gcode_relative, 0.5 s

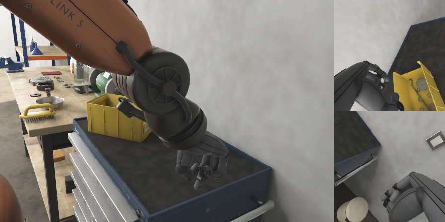R 431 -297 202, 0 0 -100, 100 2 0, 0, tips 17 37 67, 15 40 104, 5 37 62, -8 34 56. L 537 336 281, 0 0 -100, -93 38 -1, 17, tips 14 -19 91, 14 -59 92, 5 -37 62, -8 -34 56. Camera 181 -562 455, 53 78 -34, 84 -54 6

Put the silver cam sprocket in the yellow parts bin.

T1 G91 G1 X0.1 Y0.2 Z0.0
T1 M100 (thumb) 0.0 0.0 1.0
T2 G91 G1 X-2.0 Y0.9 Z2.3 A0.1 B-0.2 C0.1 S16.8
